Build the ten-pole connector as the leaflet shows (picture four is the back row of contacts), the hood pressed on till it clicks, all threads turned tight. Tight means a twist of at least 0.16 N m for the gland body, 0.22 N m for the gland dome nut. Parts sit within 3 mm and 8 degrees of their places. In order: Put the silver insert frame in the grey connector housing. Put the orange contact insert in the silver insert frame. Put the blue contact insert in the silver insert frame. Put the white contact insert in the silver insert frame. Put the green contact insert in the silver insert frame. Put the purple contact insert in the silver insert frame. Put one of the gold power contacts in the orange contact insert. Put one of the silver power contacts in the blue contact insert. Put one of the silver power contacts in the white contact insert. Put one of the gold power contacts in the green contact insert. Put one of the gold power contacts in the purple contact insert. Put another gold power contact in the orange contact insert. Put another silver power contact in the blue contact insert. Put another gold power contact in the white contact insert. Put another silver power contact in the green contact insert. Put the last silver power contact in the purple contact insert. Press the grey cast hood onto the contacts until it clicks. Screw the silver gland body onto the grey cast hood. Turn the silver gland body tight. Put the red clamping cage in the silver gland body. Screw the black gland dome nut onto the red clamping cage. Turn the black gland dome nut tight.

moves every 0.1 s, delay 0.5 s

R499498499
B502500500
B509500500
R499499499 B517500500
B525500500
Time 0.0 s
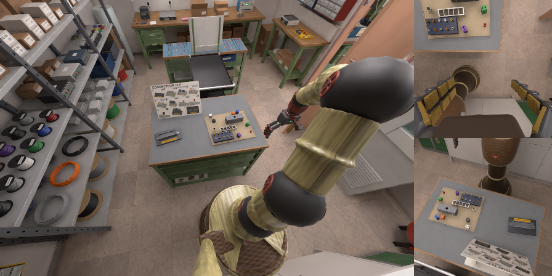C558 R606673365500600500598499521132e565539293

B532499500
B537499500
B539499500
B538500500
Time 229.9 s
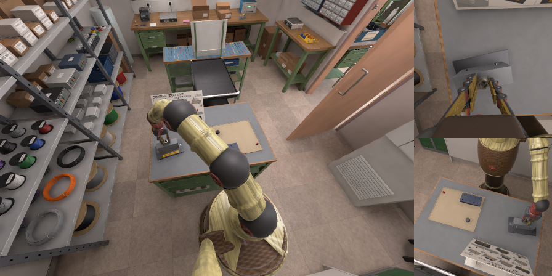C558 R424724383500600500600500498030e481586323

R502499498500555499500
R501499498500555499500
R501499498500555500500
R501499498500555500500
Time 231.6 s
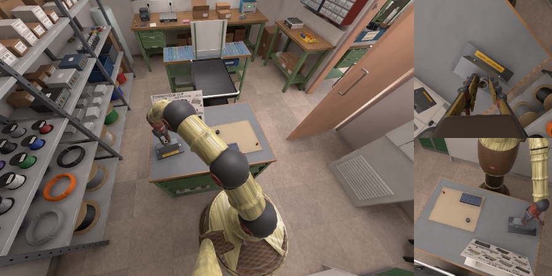C558 R424724384500600500444500417030e480587324

R502498499500457500500
R501498499499446501500
R501498499499443501500
R502498499500443500500
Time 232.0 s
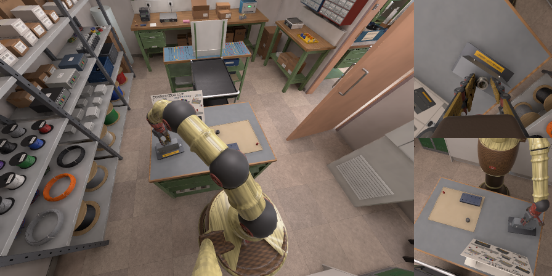C558 R424724383500600500444500417040e480587324

R502498498500443500500
R502498498500443500500
R502498499499443501500
R502498499499443501500
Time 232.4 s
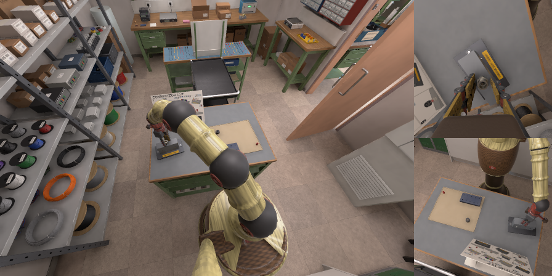C558 R424724383500600500491500400040e480587324

R502498500500443500500
R502498499500443500500
R501498499500444500500
R501498499499444501500
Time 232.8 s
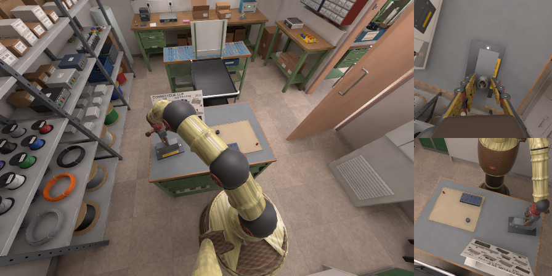C558 R424724383500600500566500425040e480587323

R501498500499443501500
R502498500500443500500
R502498500500443500500
R501498499500443500500
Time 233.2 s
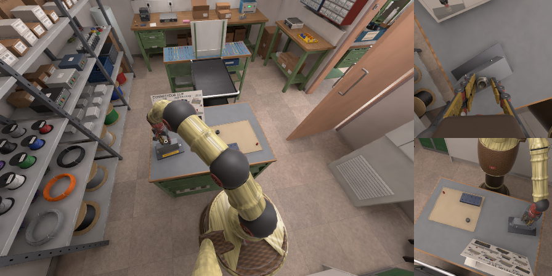C558 R424724383500600500600500495040e480587323

R501498499500443501500
R501498499500443501500
R502498499500443500500
R501498499500443500500
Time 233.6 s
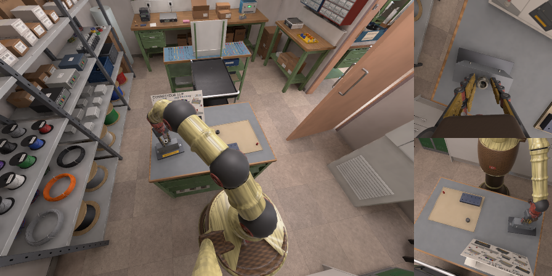C558 R425724383500600500573500568040e480587324

R501498499500443500500
R501498499499444501500
R501498499499444501500
R501498500500443501500
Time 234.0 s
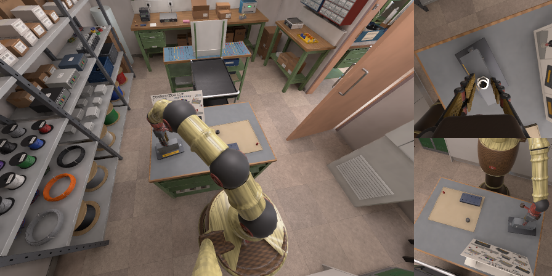C558 R425724383500600500501500600040e480587324

R501498499500446500500
R501498498500465500500
hold
hold
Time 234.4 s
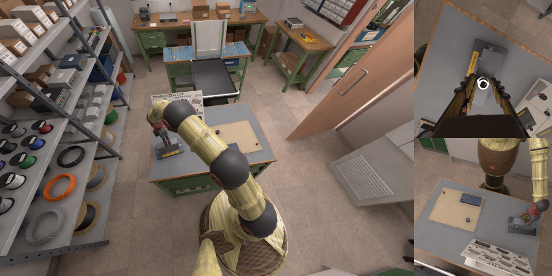C558 R424724383500600500422500563040e480587324

R502498500500500500475
hold
Re496502505
hold
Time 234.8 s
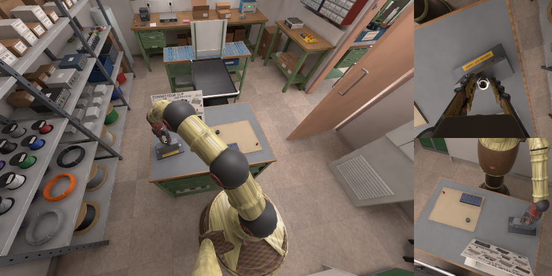C558 R424724383501600500400501508040e480588324

hold
hold
hold
hold
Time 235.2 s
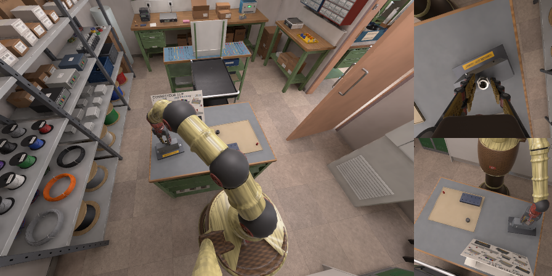C558 R424724384501600500400501506040e480588324

hold
hold
R502497499500504500500
R502497499500523500500
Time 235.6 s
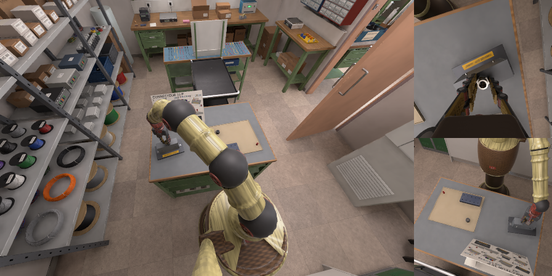C558 R424724384500600500400500506032e480587324

R503497499500543500500
R503497499501554500500
R503497499501557499500
R503497499500557499500
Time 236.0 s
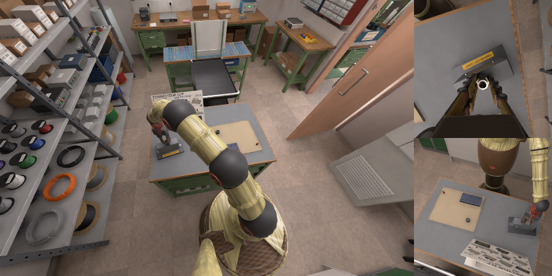C558 R424724384500600500400500506031e480587324

R503497498500557500500
R503497498500558500500
R503497498500558499500
R503497498500557499500
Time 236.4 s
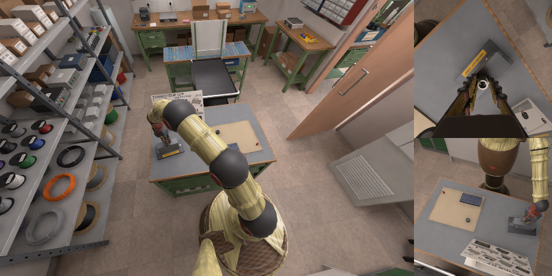C558 R425724383500600500415500553030e480587324

R503497498500557499500
R503497498500557499500
R503497498500558499500
R502497498500558499500
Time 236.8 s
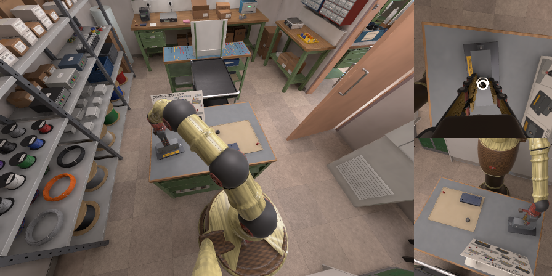C558 R425724383500600500479500598030e481586323

R502498497501557499500
R502498497501557499500
R502497498500557499500
R502497498500557499500
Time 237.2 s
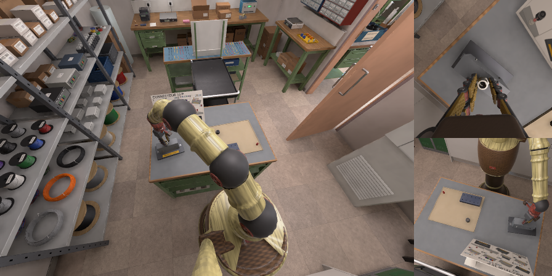C558 R425724383500600500556500583030e481587323

R502497498500557499500
R501497498500558499500
R501497498500558499500
R501497498500557499500
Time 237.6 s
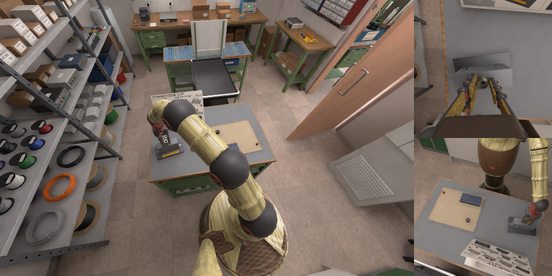C558 R425724383500600501600500507030e480586323

R501497498500557500500
R501497499500557500500
R501497499500557500500
R501497499500557500500
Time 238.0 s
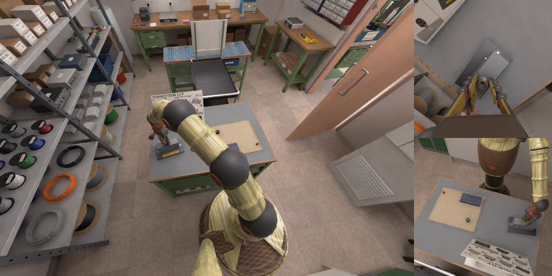C558 R425724383500600501580501440030e480586323

R501497499500554500500
R502497499500535500500
R502497499500514500500
hold
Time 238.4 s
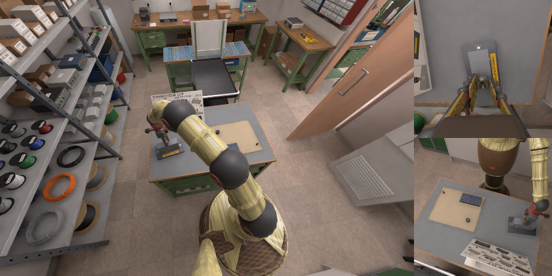C558 R424724383500600501513500401030e480587323

hold
R502497499500500500510
hold
hold
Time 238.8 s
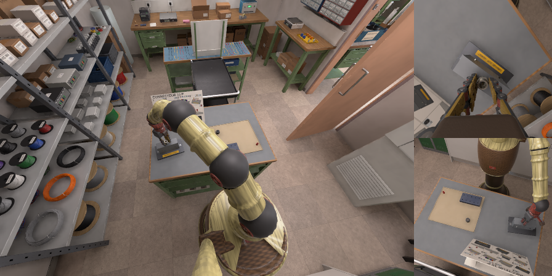C558 R424725383500600500446500416030e480587323

hold
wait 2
R500499499500496500500
R500499499500479500500
R501498499500460500500
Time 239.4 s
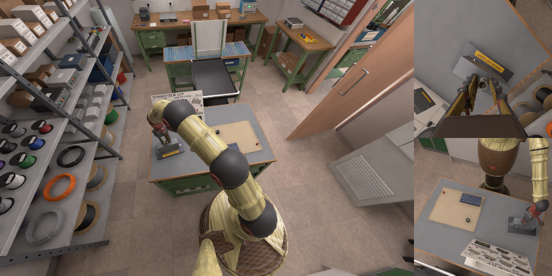C558 R425724383500600500444500417033e480587324

R502497499500449500500
R502497499500446501500
R502498499499446501500
R502498499499446500500
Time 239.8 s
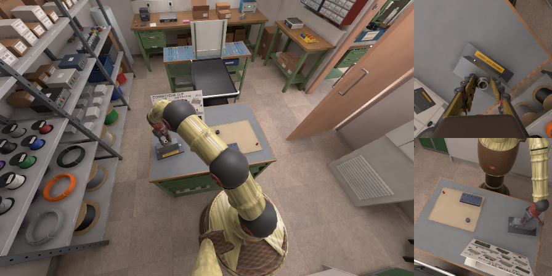C558 R424724383500600500446500416040e480587324

R502498499500446500500
R501498499500446500500
R502498499500446501500
R502498499500446501500
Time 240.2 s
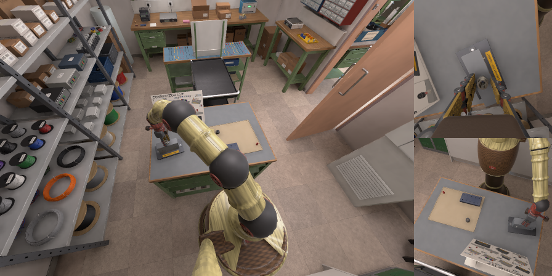C558 R424724383500600500507500400040e480587324

R502498499500447500500
R502498499500447500500
R501498499499446500500
R501498500499446500500
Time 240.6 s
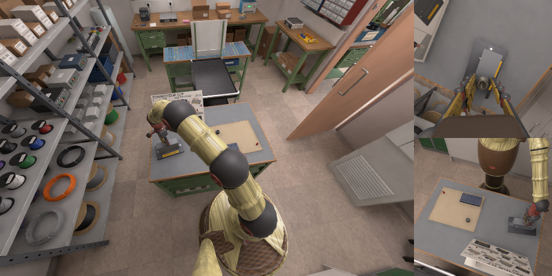C558 R424724383500600500574500433040e480587324

R501498499500446500500
R502498499500447501500
R502497499500447501500
R502498500500446500500
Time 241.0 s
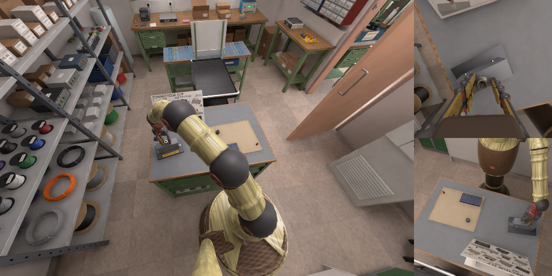C558 R424724383500600500600500502040e480587324

R501498500500446500500
R501499499500446500500
R501498499500446501500
R501498499500450500500
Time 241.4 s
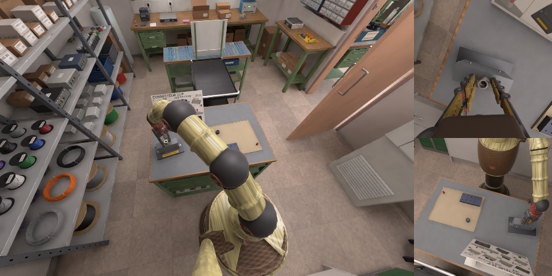C558 R425724383500600500564500577040e480587324

R501497500500468500500
R501498499500487500500
hold
R502498499500500500475
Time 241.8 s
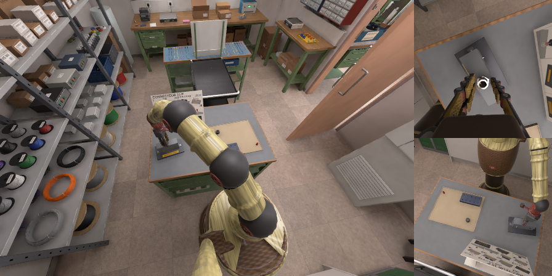C558 R425724383500600500502500600040e480587324

hold
hold
R501498499
hold
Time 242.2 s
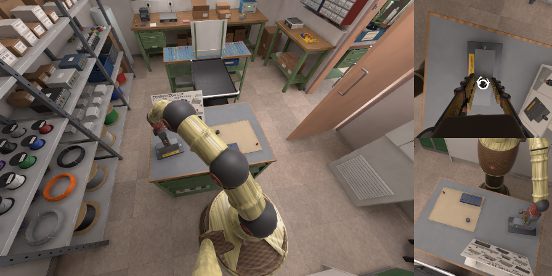C558 R424724384500600500456500590040e480587324

hold
hold
hold
hold
hold
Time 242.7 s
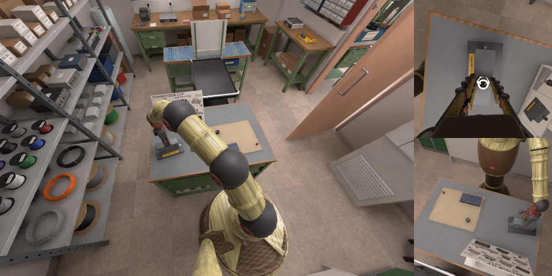C558 R424724384500600500455500590031e480587324

R501498499500504500500
R501498499500521500500
R502498498500541500500
R502498498500552500500
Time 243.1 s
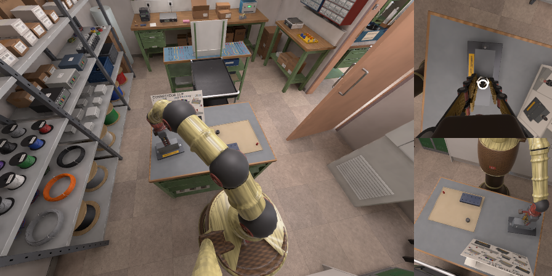C558 R424724383501600500456500590030e480587324

R502498498500553500500
R502498499501553500500
R502498499501554500500
R502498499501554499500
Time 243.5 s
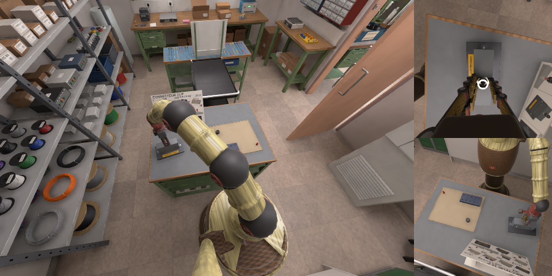C558 R424724383501600500466500594030e480587324

R502498499501554499500
R502498499501554499500
R502498499501554499500
R502498499501553499500
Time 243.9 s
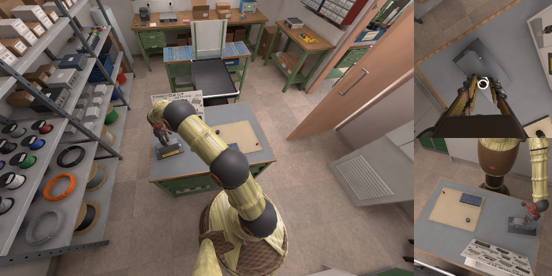C558 R425724383500600500538500593030e480587324

R502498499501553499500
R502498499500554499500
R502498499500554498500
R502498499500554498500
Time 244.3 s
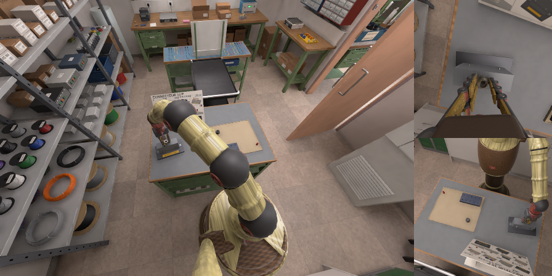C558 R425724383499600500595501531030e481587324

R502498499500554498500
R502498499500554499500
R502498499500553499500
R502498499500553499500
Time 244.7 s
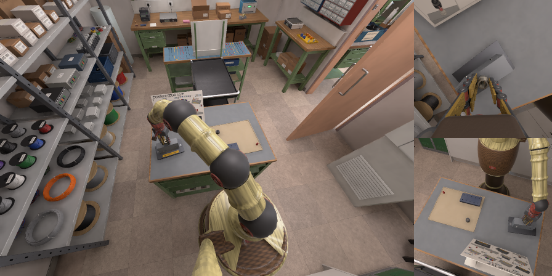C558 R424725383499600500594501466030e481587324

R503498499500554499500
R503498498499554499500
R502498498499550499510
R502498498499533499500
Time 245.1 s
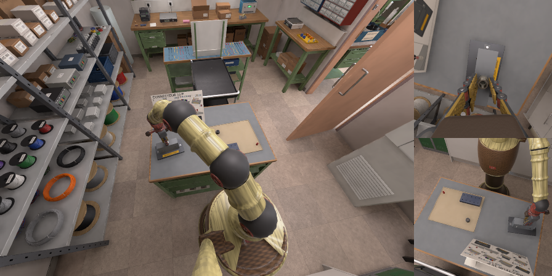C558 R424725383499600501544501410030e480587323

hold
R502498498
hold
hold
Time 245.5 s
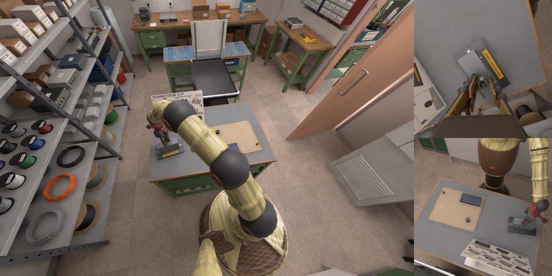C558 R424725383499600501471500404030e481587323

R501498500500496500500
R501498499500479500500
R501498499500460500500
R502498498500449501500
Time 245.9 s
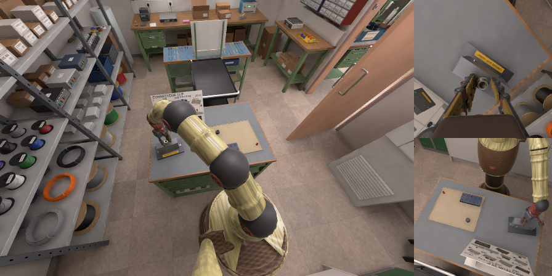C558 R424725383500600500444500417040e480588324

R502498498500446501500
R502498499500446501500
R501498499500446500500
R502498499500446500500
